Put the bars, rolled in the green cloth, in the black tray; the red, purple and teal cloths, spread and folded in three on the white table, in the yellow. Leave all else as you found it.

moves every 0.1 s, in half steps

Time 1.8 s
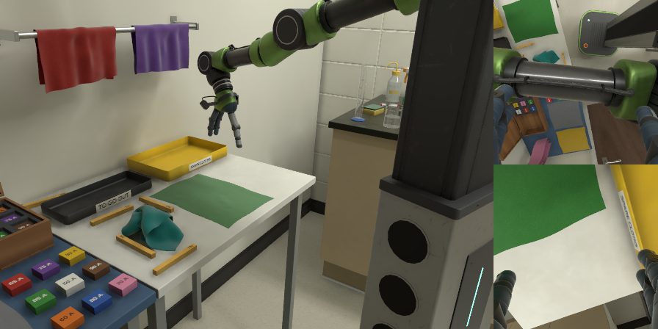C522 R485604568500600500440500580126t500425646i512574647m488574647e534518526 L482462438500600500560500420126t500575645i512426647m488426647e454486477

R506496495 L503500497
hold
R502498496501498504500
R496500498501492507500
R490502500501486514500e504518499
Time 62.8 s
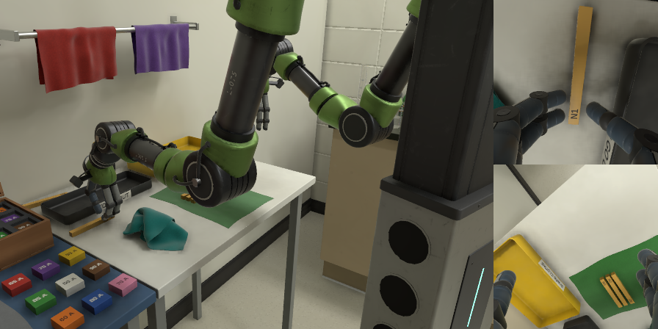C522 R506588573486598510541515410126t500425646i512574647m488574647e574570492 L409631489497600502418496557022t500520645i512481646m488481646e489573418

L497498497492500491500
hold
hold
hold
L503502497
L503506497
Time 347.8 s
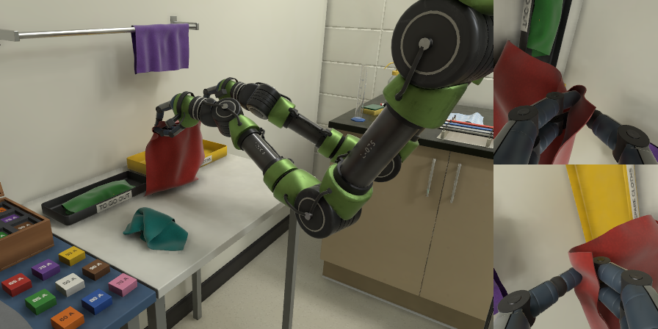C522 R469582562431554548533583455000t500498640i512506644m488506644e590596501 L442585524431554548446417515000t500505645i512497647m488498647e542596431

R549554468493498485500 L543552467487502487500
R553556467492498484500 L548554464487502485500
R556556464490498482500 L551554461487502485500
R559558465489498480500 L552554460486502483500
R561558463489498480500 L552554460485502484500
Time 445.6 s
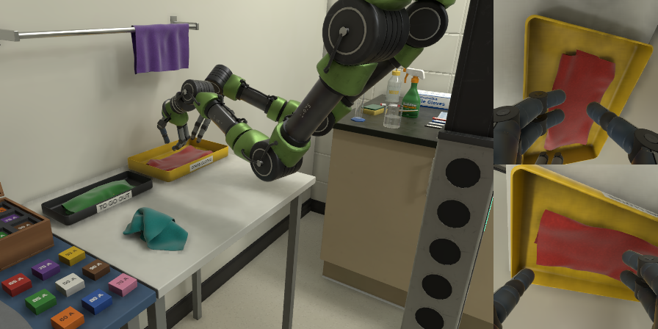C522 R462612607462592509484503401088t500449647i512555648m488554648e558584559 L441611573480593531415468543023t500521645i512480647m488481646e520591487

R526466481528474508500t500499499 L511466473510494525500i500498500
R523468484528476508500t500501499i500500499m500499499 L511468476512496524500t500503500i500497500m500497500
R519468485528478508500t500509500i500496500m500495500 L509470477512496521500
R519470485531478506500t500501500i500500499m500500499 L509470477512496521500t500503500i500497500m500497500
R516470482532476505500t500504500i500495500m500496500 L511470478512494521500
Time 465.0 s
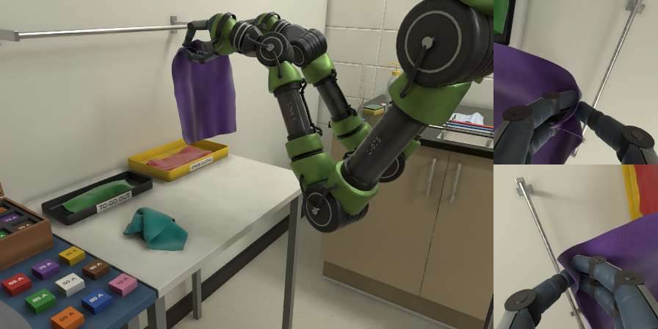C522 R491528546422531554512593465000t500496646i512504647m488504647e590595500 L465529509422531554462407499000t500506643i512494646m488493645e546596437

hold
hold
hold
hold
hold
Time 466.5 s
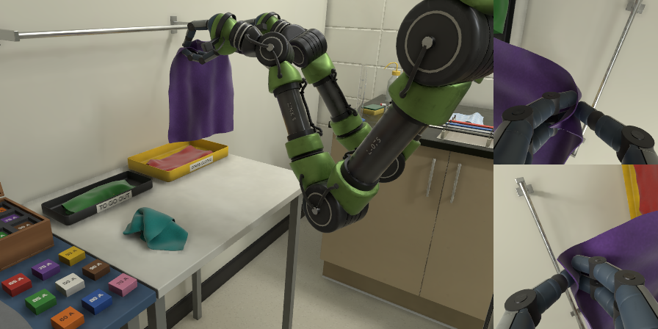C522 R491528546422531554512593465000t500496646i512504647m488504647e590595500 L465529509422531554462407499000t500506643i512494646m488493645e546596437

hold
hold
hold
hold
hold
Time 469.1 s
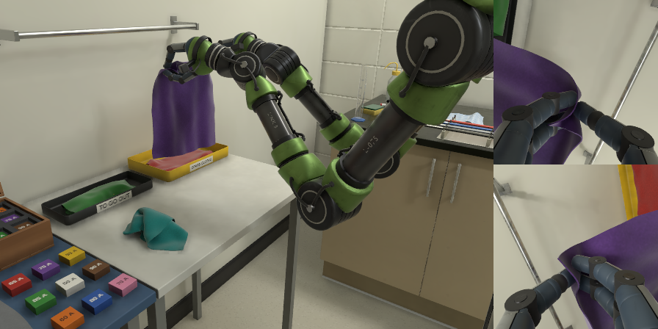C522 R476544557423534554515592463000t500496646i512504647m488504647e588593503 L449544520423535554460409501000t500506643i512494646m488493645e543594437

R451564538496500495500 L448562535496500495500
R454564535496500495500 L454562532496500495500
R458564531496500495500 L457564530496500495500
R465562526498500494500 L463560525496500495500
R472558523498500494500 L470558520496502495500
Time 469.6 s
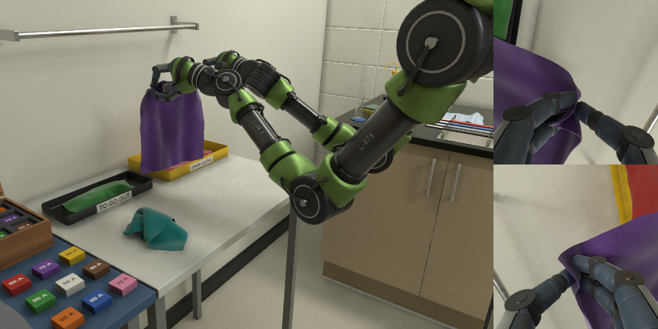C522 R465558565424539553519590461000t500496646i512504647m488504647e585591506 L439558527424539553456410504000t500506643i512494646m488493645e539592439

R481554515496500493500 L480554514495502497500
R491550508495500494500 L489552506495500497500
R502548499496498493500 L502548499493500495500
R511546494495498491500 L509546492494500492500
R520544489495498491500 L518544488492500491500
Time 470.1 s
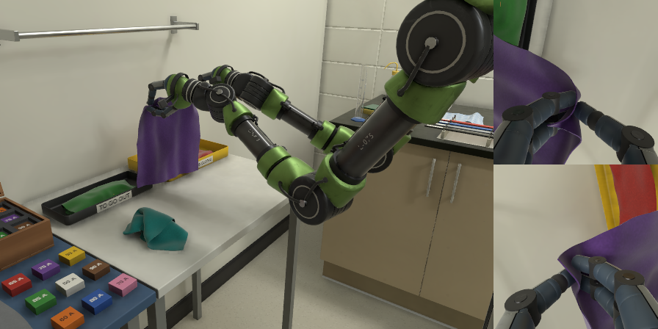C522 R463570566426544551524588459000t500496646i512504647m488504647e586592507 L436570529426544551453412508000t500506643i512493646m488493645e540593438

R524542485494500489500 L523542484492502491500
R529546482494500487500 L528544480490502490500
R530546480494500487500 L529546479490502490500
R533550478493498485500 L532550476488500489500
R539552476493498485500 L537552472490500488500
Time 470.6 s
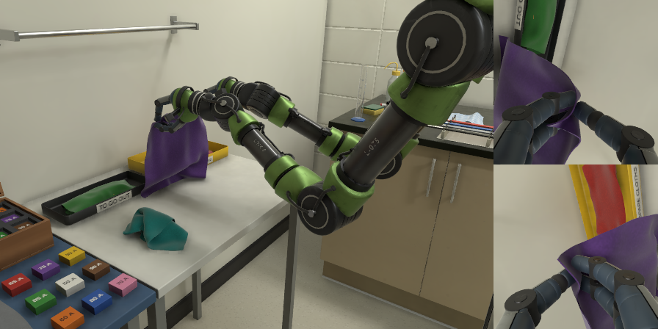C522 R468581563430553549532583455000t500496646i512504647m488504647e591595504 L442581525430553549447417515000t500506643i512493646m488493645e544596434

R544554472492498484500 L542554469489502486500
R547556469492498484500 L545556466489502486500
R550558469490498482500 L546556465486502486500
R552558468490498482500 L548556464486502486500
R553556467490498482500 L549558462485502484500
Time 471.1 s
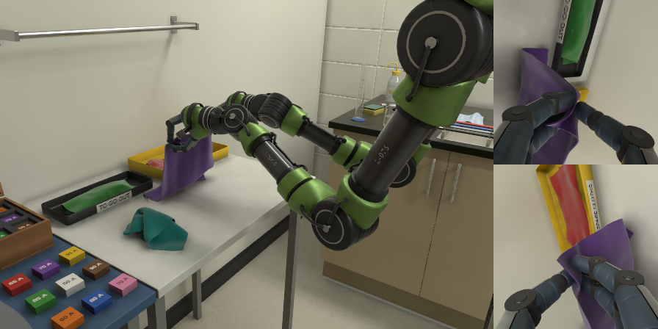C522 R478594556437564544543576451000t500496646i512504646m488504647e600600501 L452594518437564544439424523000t500506643i512493646m488493645e550600427

R553558467489500480500 L551558461486502483500
R553556467489500480500 L549556462486502483500
R552554468488498479500 L549556462485502481500
R552556465487498477500 L549556462484502480500
R552558465485498476500 L551558464482502478500
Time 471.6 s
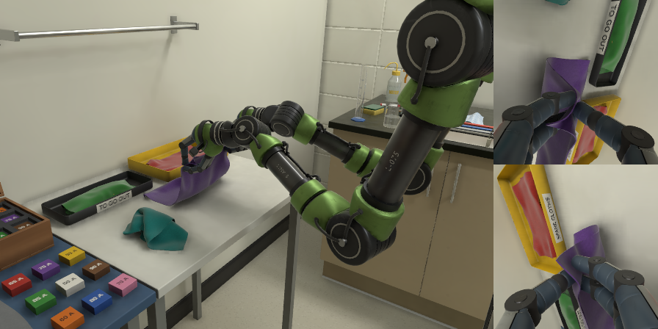C522 R490607548447576537554564446000t500496646i512504646m488504647e608603498 L463607510447576537430436532000t500506643i512493646m488493645e557604420

R556562464483498473500 L554560461480502475500
R559564462482496471500 L557564459477504472500
R561562461481496467500 L558564458476504471500
R559562462481496467500 L557562459476504471500
R553556464482496468500 L554556461477504472500
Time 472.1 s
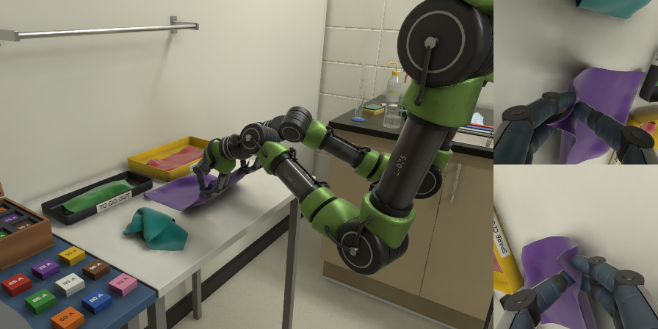C522 R502621540464590525568543440000t500496646i512504646m488504647e614605497 L475621501465590525420457543000t500506643i512493646m488493645e561605416

R547550469483498473500 L547550466480502475500
R537538475487498477500 L535538474484502480500
R527526483490500485500 L525526480489502486500
R515514490 L514514489
R507504496496500495500 L505506493496500495500
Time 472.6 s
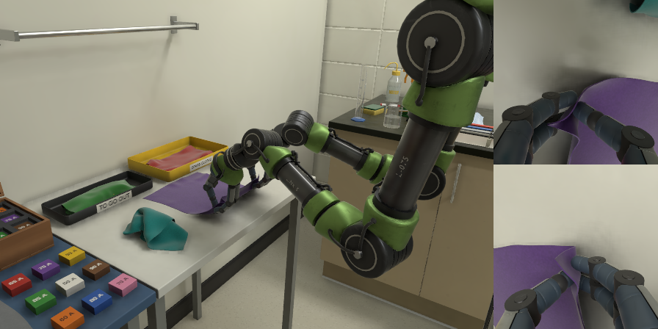C522 R510629534478596515574527438000t500496646i512504646m488504647e616605496 L483629496478596516417473548000t500506643i512493646m488493645e562606414

R504500499 L500500497
hold
R501498502
hold
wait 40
R504500499 L503500495500498500500
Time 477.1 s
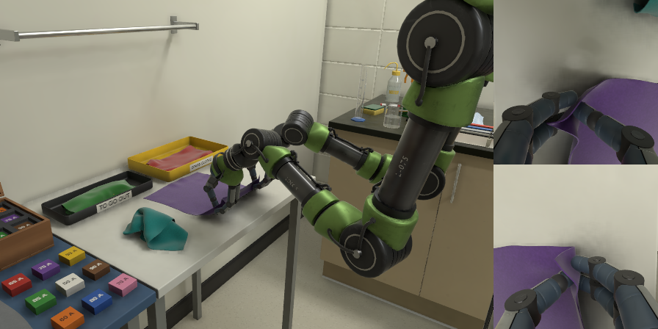C522 R510629534479597514574525438000t500496646i512504646m488504647e616605496 L483629495479597515416475548000t500505643i512493646m488493645e561605415

R509504495499500496500 L509504492497498497500
R517510489495500491500 L515510487495500494500
R523514484493500488500 L521514485491500489500
R526516481491502486500 L526516481491500486500
R528516480490502485500 L528516480490498485500
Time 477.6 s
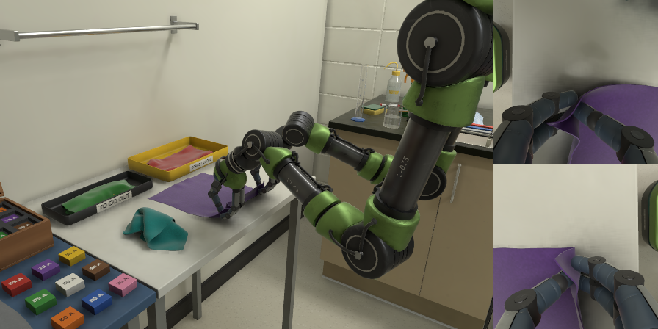C522 R514632531486599510576517437000t500496646i512504646m488504647e616605496 L487632493486599510415483549000t500505643i512493646m488493645e562606414

R526512481490500488500 L526512481491498486500
R523508484490500488500t500531479i500477487m500475486 L523508484490500488500t500476485
R518504488493500488500t500523485i500483491m500482490 L518504488491500489500t500482490i500516492m500515493
R514502491494500489500t500508495i500494497m500493497 L512500490492500491500t500497498i500503497m500503498
R509500492495500491500t500490499i500509500m500509499 L509500492494500492500t500508502i500494500m500494501
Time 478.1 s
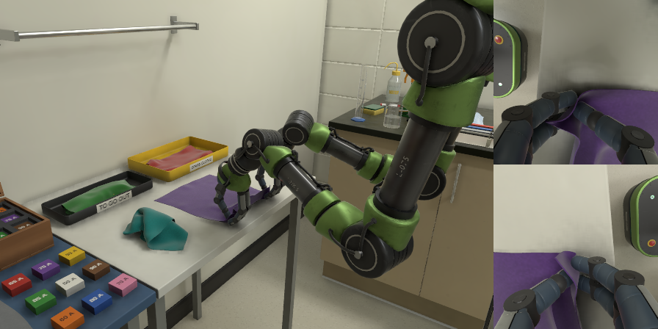C522 R519634528495600504577507436000t500495646i512504646m488504647e616605496 L492634490495600504414493550000t500506643i512492646m488493645e562606414

R511500494495502494500t500496500i500504501m500504500 L508500494495500494500t500510502i500493500m500493501
R508498494495502494500t500488500i500513501m500512500 L509498495495500494500t500515503i500489501m500489502
R508498494496500495500t500494500i500506500m500506500 L509498495498500494500t500508502i500494501m500494501
R508498494496500495500t500489500i500511500m500511500 L509498495498500494500t500507500i500493500m500493500
R508498494496500495500t500497500i500503500m500503500 L509498495498500494500t500503500i500496500
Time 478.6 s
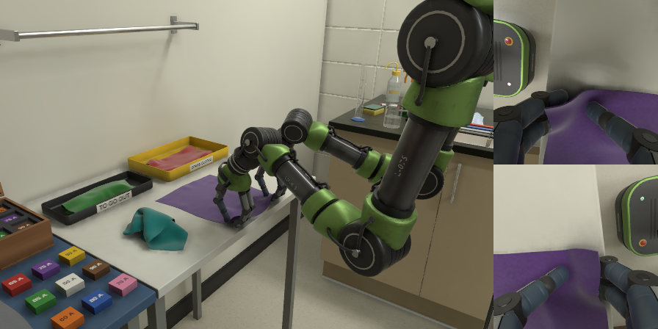C522 R520634527499600501577501436017t500482645i512516647m488516646e615605496 L493634488499600501413499550020t500520645i512482646m488482647e561605415

R508498494496500495500t500492500i500508500m500508500 L507498496496500495500t500505500i500494500m500494500
R506498495t500496500i500504500m500504500 L507498496
R508498494497500497500t500492500i500508500m500509500 L509498495497500497500t500506500i500494500m500494500
R508498494496500495500t500497500i500504500m500504500 L509498495497500497500t500504500i500496500m500496500
R509498492t500493500i500508500m500508500 L511498494496500495500t500506500i500494500m500493500
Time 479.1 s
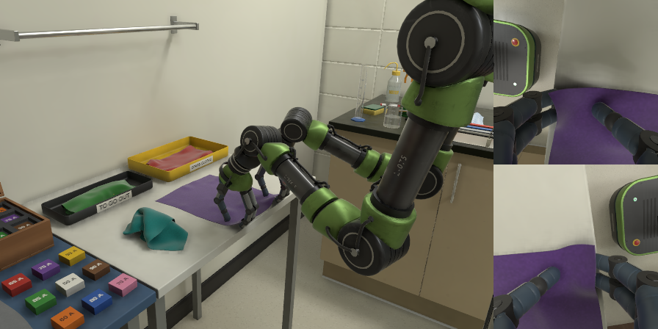C522 R522634525502600498577497436033t500475646i512524647m488524646e614605496 L495634488502600499414503550034t500526646i512475647m488475647e561605416

R508498494499500496500t500497500i500504500m500504500 L511498494t500503500i500496500m500496500
R509498492499500496500t500492500i500508500m500508500 L509498495497500497500t500507500i500493500m500493500
R509498492497500497500t500497500i500503500m500503500 L509498495497500497500t500504500i500496500m500497500
R508498494497500497500t500492500i500507500m500507500 L509498495t500507500i500493500m500493500
R508498494t500497500i500504500m500503500 L509496495497500497500t500503500i500497500m500497500
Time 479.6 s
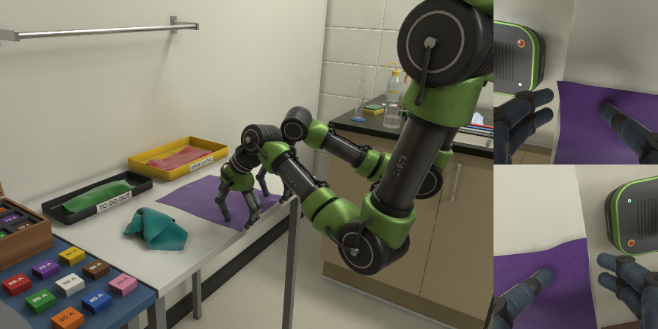C522 R523634524505600497577494436049t500466646i512532647m488532646e614605496 L497634487504600497414506550049t500534646i512467647m488467647e561605416

R508496494499500498500t500492500i500508500m500508500 L509496495t500507500i500493500m500492500
R508496494t500497500i500504500m500504500 L507496496t500503500i500496500m500496500
R506492495501500502500t500494500i500506500m500506500 L506492495501500502500t500506500i500494500m500494500
R506486495504500505500 L506488495504500505500t500503500
R505480496506500508500t500496500i500504500m500504500 L506480495506500508500t500504500i500496500m500496500
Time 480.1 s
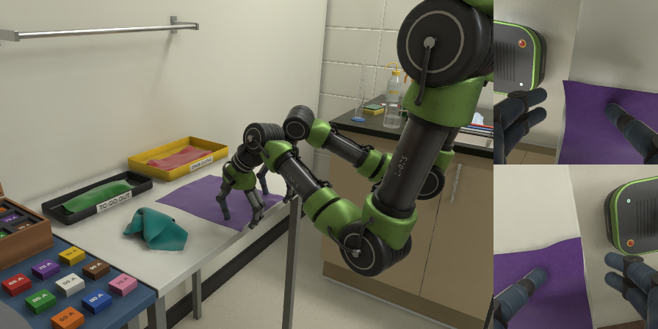C522 R524632523504600498577496436063t500459646i512539647m488539646e615605496 L498632486504600497414505550062t500540646i512461647m488461647e561605415

R507476496506500511500t500496500i500504500m500504500 L507476496509500511500t500504500i500496500m500496500
R506478498506500511500 L507478496509500511500
R505482496506500511500 L506482498508500509500
hold
Rm500501500
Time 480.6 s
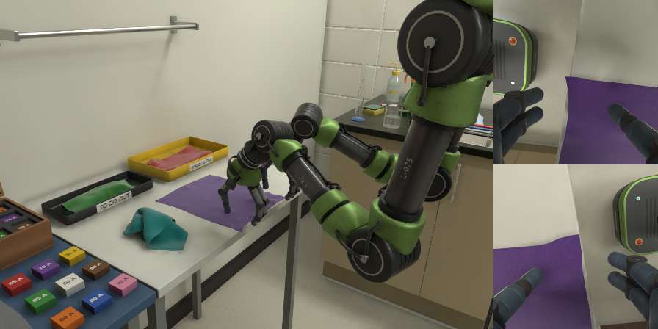C522 R525629523497600502577503436069t500456646i512542647m488542646e619606495 L499629485497600502413497550069t500544646i512458647m488457647e564606412

hold
hold
hold
R504500499503500503500t500501500m500499500 L503500497501500504500t500499500i500501500m500501500
R507504499506500508500t500505500i500496500m500496500 L506504498505500509500t500495500i500504500m500504500
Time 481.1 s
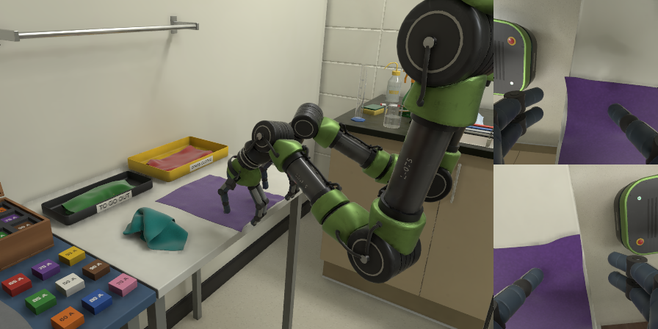C522 R525629523496600502577505436069t500457646i512542647m488542646e619606495 L499629485496600503414495550069t500544646i512458647m488458647e564606412

R510510497513500515500t500503500i500497500m500497500 L509510495511500517500t500497500i500503500m500503500
R513516497515500521500t500507500i500495500m500495500 L513516494515498521500t500493499i500506499m500506499
R515520496519500526500t500502500i500498500m500498500 L515520493519498526500t500498500i500503500m500503500
R516522495518500529500t500506499i500496499m500495500 L515522493520500528500t500493499i500505500m500505500
R513524494520500528500t500501500i500498500m500498500 L512522493520502528500t500499500i500502500m500502500
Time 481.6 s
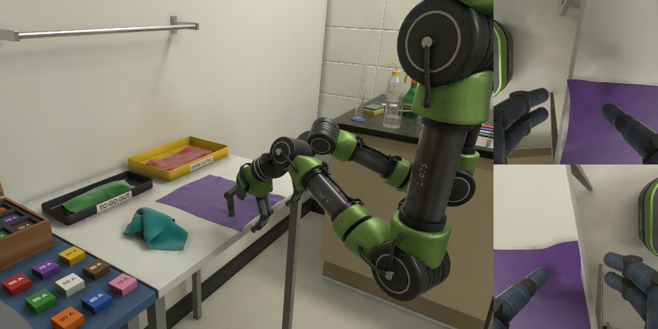C522 R527633522479597514574525438057t500463645i512537646m488537646e632607492 L501633485479597514416475548055t500536645i512464646m488464646e573607401

R512522495517500524500t500505500i500496500m500497500 L511522494517502524500t500495500i500504500m500504500
R507522496514500520500t500499500i500499500m500499500 L507522496514500520500t500501500i500501500m500501500
R504522499511500517500t500499500 L506522498511500517500
R503520500509500514500 L504522499509500514500t500502500i500499500m500499500
R504520499507500512500 L503520497509500511500
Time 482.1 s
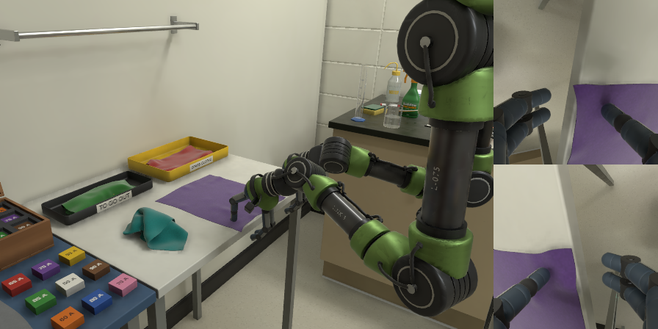C522 R528637522466591523569541441055t500463645i512536646m488536647e643607491 L501638484466591523421459545054t500536645i512465646m488465646e579607391

R505516496507500512500 L503516497509500511500
R505512496508498509500 L503510497509500511500
R503506497508500509500t500505500i500496500m500496500 L503506497507500512500t500495500i500504500m500504500
R504504499508500509500t500503500i500497500m500497500 L505504496506500511500t500497500i500503500m500503500
R506502498507500512500t500506499i500495499m500496499 L505502496507500512500t500494500i500504500m500504500
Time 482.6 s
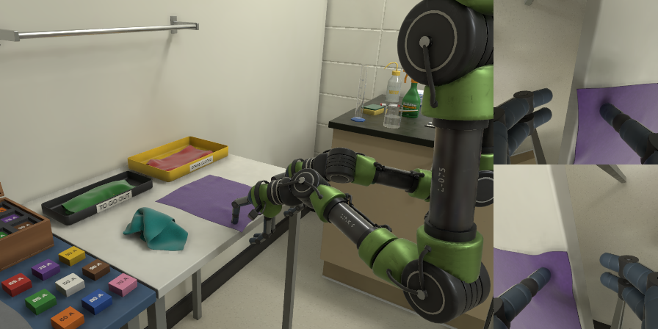C522 R528639522459587529566549443052t500464645i512533646m488533647e648606491 L502639484459587528424450542050t500535645i512467646m488467646e581606387

R507502496507500512500t500516497i500489498m500489498 L506502495509500511500t500485497i500511498m500511498
R507502496509500514500t500502500i500499500m500499500 L506500495509500511500t500498500i500501500m500501500
R509502495510500512500t500509499i500493500m500493500 L508500494509500511500t500490498i500508499m500508499
R509502495509500511500t500497501i500500501m500500501 L508502494507500512500t500503501i500500501m500500501
R509500495507500512500t500506499i500496500m500496500 L508500494509500514500t500494500i500504500m500504500
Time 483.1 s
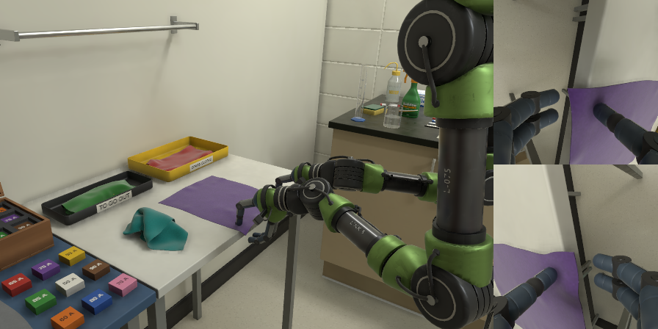C522 R529639521452581534561559447039t500471645i512527646m488527646e653606491 L503639483451581534429441539037t500528645i512474646m488474646e583605382

R509500495507500512500t500502501i500499501m500498501 L506500495507500512500t500499501i500501501m500501501
R506498495507500512500t500506499i500496499m500496499 L506498495509500511500t500494499i500504499m500504499
R506498495508500509500t500514496i500489497m500489497 L508500494508500509500t500498501i500502501m500502501
R506498495508500509500t500504500i500496500m500496500 L506500495508500509500t500494499i500504499m500504499
R507500496506500508500t500502500m500499500 L506500495506500508500t500486495i500511497m500511497
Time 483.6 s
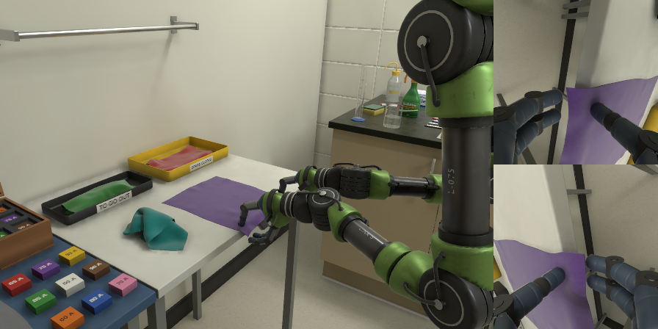C522 R531639521445574538556567451023t500479644i512519645m488519645e657605492 L504639482445574538434433535028t500523645i512478646m488478646e584604378

R507502496504500507500t500507499i500495500m500495500 L505498496505500506500t500498500i500501500m500501500
Rt500499501i500501501m500501501 L505500496504500505500t500494498i500504499m500504499
R503500497503500503500t500508498i500493498m500493499 Lt500506502i500498502m500498502
Rt500498501i500502501m500502501 Lt500497500i500503500m500503500
Rt500507498i500495499m500495499 Lt500489497i500508498m500508498
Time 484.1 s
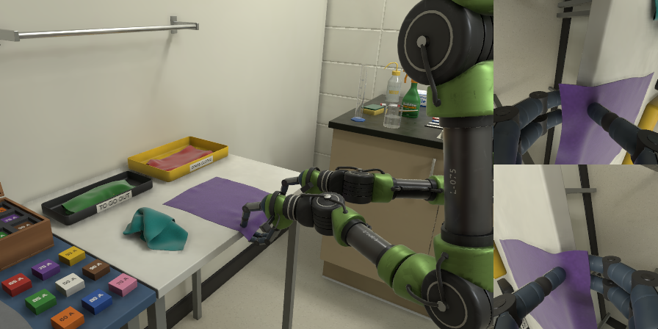C522 R531639520443572540554569452019t500480644i512517645m488517646e658604492 L504639482443572540436431534020t500520644i512483646m488483646e585603376

Rt500497501i500503501m500502501 Lt500482493i500513495m500513495
Rt500502500i500499500m500498500 Lt500484494i500511496m500510496
Rt500506499i500496499m500496499 Lt500492498i500504500m500504500
Rt500508497i500494498m500494498 Lt500499501i500498502m500498502
R501500502500500500500t500517494i500488496m500488496 L498498501501500502500t500501502i500499502m500499502
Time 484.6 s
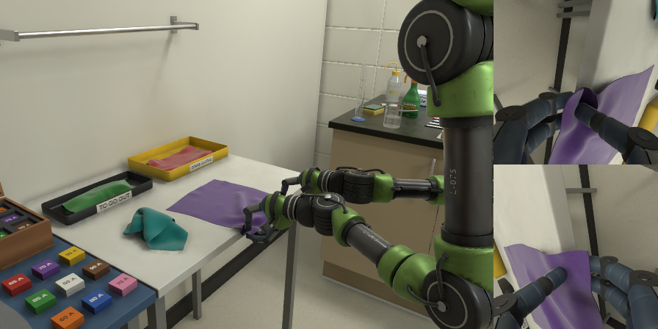C522 R531639520443572540554570452012t500483643i512513644m488512645e659604492 L504639482443572540436431534000t500508641i512491644m488491644e585603376

R501498502501500502500t500524489i500483493m500483493 L500494500503500503500t500499501i500502500m500502500
R501494502t500524488i500483493m500483493 L500490500t500497500i500504499m500504499
R500492503t500517491 L500488500t500496499i500505499m500505499
R500486503t500516492i500487495m500487495 L498486501t500495499i500505499m500505499
R500486503t500517491i500486494m500486494 L497486500t500494498i500505498m500506498
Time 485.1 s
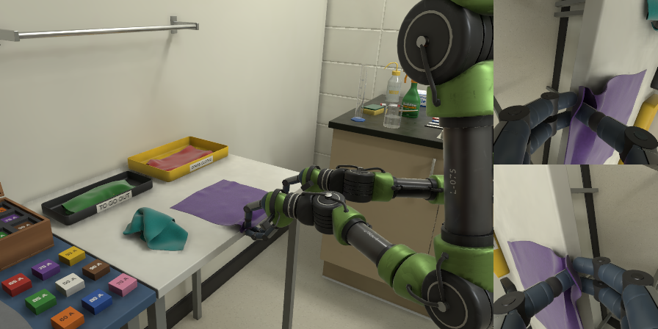C522 R531637521442571540553570453000t500494640i512506642m488505643e659604492 L504637482442571541437430533000t500506642i512493644m488493644e585603376

R501488502t500518490m500485493 L499488498t500493498i500506498m500507498
Rt500519489i500485493 Lt500492496i500508497m500508497
Rm500484492 Lt500491496m500509497
Lt500490495i500510496m500510496
Ri500485493 Lt500489495
Lt500488494i500511495m500511495
Lt500487494
Lt500487493i500512495m500512495
Lt500486492i500513494m500513494
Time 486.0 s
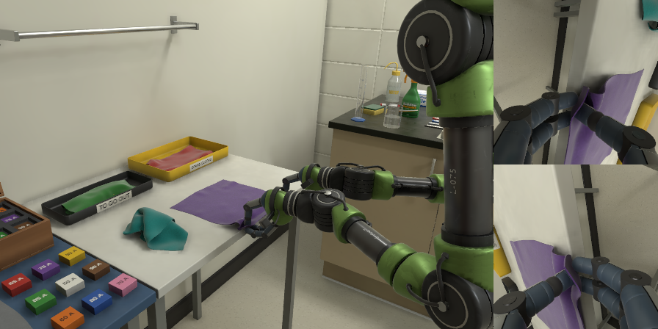C522 R531636521442571540553570453000t500494641i512505643m488505643e659604492 L504636482442571541437430533000t500505642i512494645m488494645e585603376

Lt500485492
Li500514493m500514493
Lt500484491m500515493
Lt500483491i500515493
Lt500482490m500516492
Lt500482489i500516492
Lt500481489i500517492m500517492
Lt500481488i500517491m500517491
R503498497 L503498497t500480488i500518491m500518491
R509498495 L506498495t500479487m500518490
R515496490 L514496489i500519490m500519490
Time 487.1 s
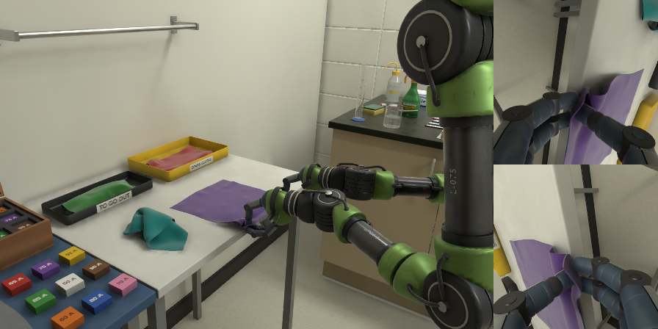C522 R532636520442571540553570453000t500494641i512505643m488505643e659604492 L504636482442571541437430533000t500505642i512495644m488495645e585603376

R523494487 L522494482
R529492482 L529494479
R535492479 L532494476
R536492478 L534492475
R535494479 L531492475
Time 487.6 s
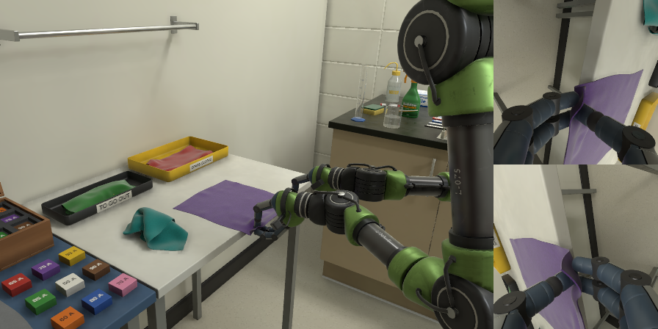C522 R538634516442571540553570453000t500494641i512505643m488505643e664603494 L511634477442571541437430533000t500505642i512495644m488495645e585601369

R529494482 L526494478
R523496487 L520496484
R515498493 L514498489
hold
hold
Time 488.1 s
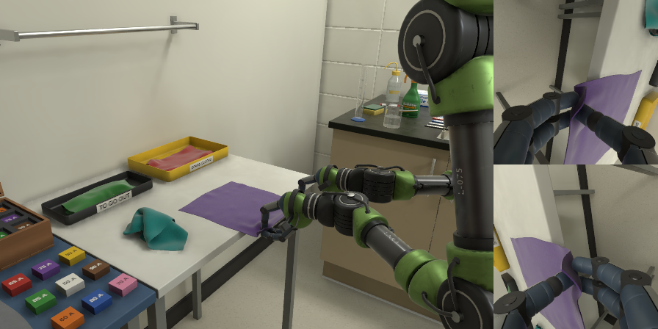C522 R541634514442571540553570453000t500494641i512505643m488505643e668601497 L514634475442571541437430533000t500505642i512495644m488495645e585599365

hold
R501498502 L499498498
R500492503497502497500 L496492501497498497500
R495482507494502492500 L493482504494498492500
R489470512489502486500 L486470509487498485500
R483462514485500479500 L480462511484500477500
R478458518481500474500 L476458515481500474500
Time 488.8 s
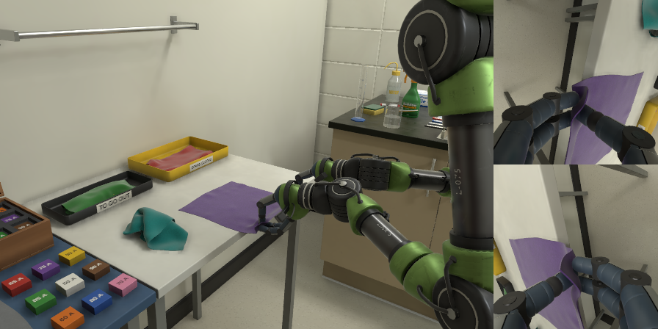C522 R540630515448577537558563449000t500494641i512505643m488505643e665603495 L512630476448577536432437536000t500505642i512495644m488495645e585601370

R474460519480500470500 L474460516479502471500
R472468520480500470500 L473468517479502471500
R471478521480500470500 L471478518479502471500
R469486523479498471500 L468486521479500471500
R466490525479500471500 L465490523479500471500
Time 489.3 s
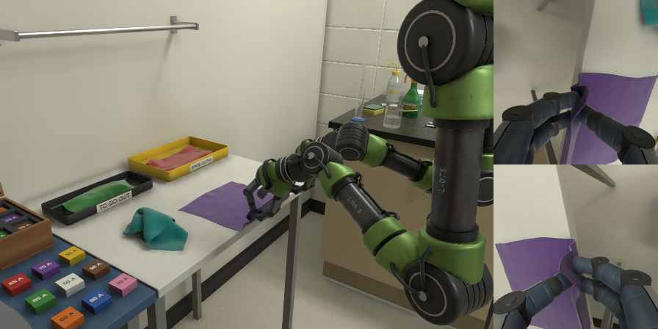C522 R534624519466591524569541441000t500494641i512505643m488505643e647607491 L507624480466591523420459544000t500505642i512495644m488495645e580606387

R463492528479500471500i500485493 L462492526480500470500
R462492529480500470500 L462494526480502470500
R463494528482500471500 L462494526480500472500t500478486
R465496526480500472500 L463496525481500474500
R466502525481500474500 L465502523481500474500
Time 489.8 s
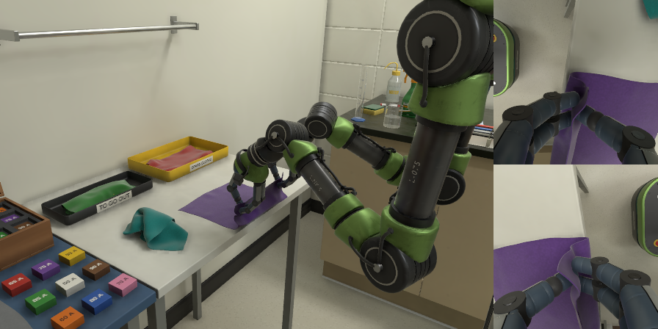C522 R526624524487599509576516437000t500494641i512504643m488505643e624607494 L499624485487599509414484549000t500505642i512495644m488495645e568607408

R466508525483500476500 L465508523483500476500
R469514525484500477500 L467514522484500477500
R471518524485500479500 L468518521485500479500
R472522520486500480500 L471522518486500480500
R476522517489500483500 L474522516489500483500
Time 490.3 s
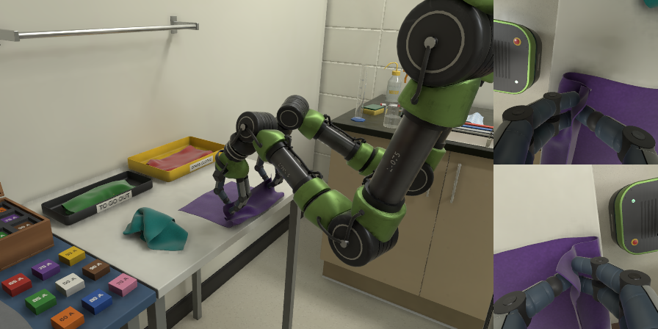C522 R519627529504600497577495436000t500494641i512504643m488504643e608603499 L492627490504600497413505550000t500505642i512495644m488495644e556603421

R480522516490500485500 L477522513490500485500
R483522514491500486500 L482522512491500486500
R486520511492500491500 L485520510492500491500
R489516509495500494500 L489516506495500494500
L493508504497500497500
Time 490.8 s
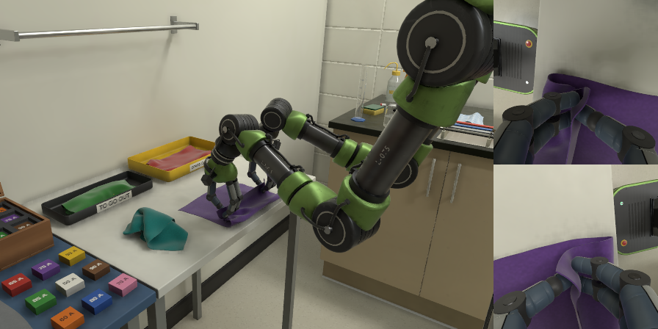C522 R515632532514599490576483437000t500494641i512504643m488504643e600600502 L488632493513599491414516549000t500505642i512496644m488495644e550600427

hold
hold
hold
R501500502
R500500503t500518490i500487493m500486493 L500500500t500483490i500514493m500514493
R498500504t500512494i500492496m500491496 L496500501t500495498i500503498m500503498
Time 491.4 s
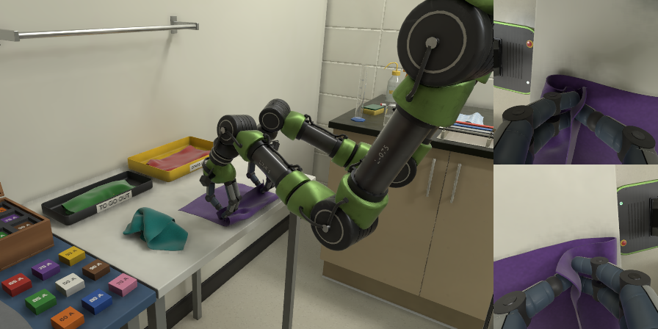C522 R515633532514599490576483437000t500494641i512504643m488504643e600600502 L488633493514599490414517549000t500505642i512495644m488495645e549600428

R497500505t500500501i500503501m500502501 L494500502t500508503i500492502m500492502
R495500507t500491504i500510503m500510503 L493500504t500512503i500489502m500489502
R492500506t500488504i500513503m500513503 L493500504t500512504i500490503m500490502
R492500506t500487504i500513503m500513503 L492500506t500510502i500490502m500491501
R492500506t500493501i500507501m500507501 L492500506t500505500i500494500m500495500
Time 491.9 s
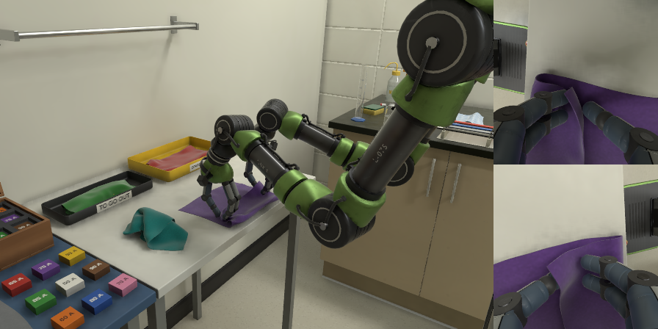C522 R513633533514599490576483437016t500483645i512516646m488516646e598599503 L486633494514599490414517549016t500517646i512484647m488484647e548599429

R491498508m500504500 L491500508t500503500m500497500
R488498507t500498500i500502500m500503500 L488500507t500502500i500497500m500497500
R485498510t500498500i500502500m500502500 L486498509t500502500i500498500
R486498511t500497500i500503500m500503500 L485498510t500503500i500497500m500497500
R486498511 L485498510
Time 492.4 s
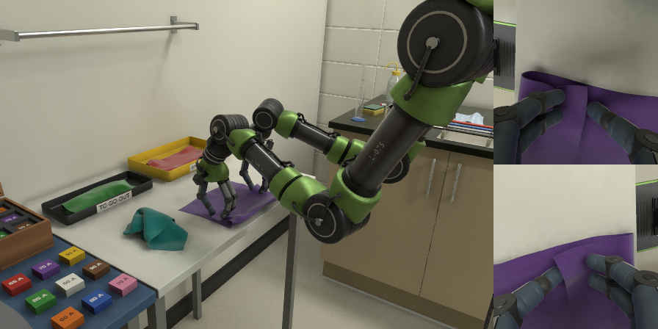C522 R510633536514599490576483437025t500478645i512520646m488520647e595597504 L483633496514598490414517549025t500521646i512480647m488479647e546598431

R489496509t500497500i500503500m500503500 L486496509t500503500i500497500m500497500
R492492506503500503500 L492490506503500503500
R494484505505500506500t500497500i500503500m500503500 L494484505505500506500t500503500i500497500m500497500
R497474503508500509500 L497474503509500511500
R498468501509500514500t500497500i500503500m500503500 L498468501509500514500t500503500i500497500m500497500
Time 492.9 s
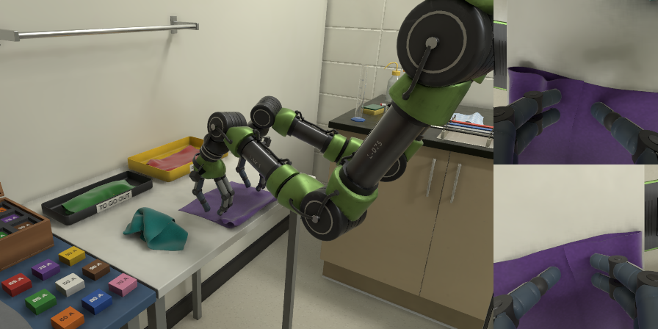C522 R508631537511599492576486437032t500475645i512524646m488524647e594597505 L480631498511599492414513549032t500525646i512476647m488476647e545597432

R500470500509500514500m500502500 L500468500509500514500
R500476500506500511500t500499500 L502476499506500511500
R500484500505500506500 L502486499
hold
hold
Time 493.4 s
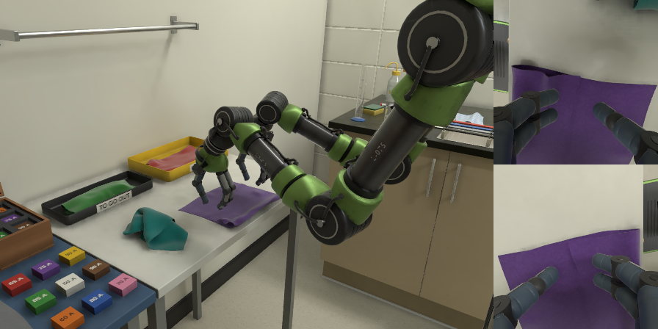C522 R507626538504600497577495436036t500473646i512526647m488526647e597598504 L480626498504600497413505550036t500527646i512474647m488474647e547599430

hold
hold
R509498492501500502500t500497500i500503500m500503500 L509498495501500502500t500503500i500497500m500497500
R517500486503500503500t500496500i500504500m500504500 L517498489503500503500t500504500i500496500m500496500
R532500476504500505500t500494500i500506500m500505500 L532500479505500506500t500505500i500494500m500495500
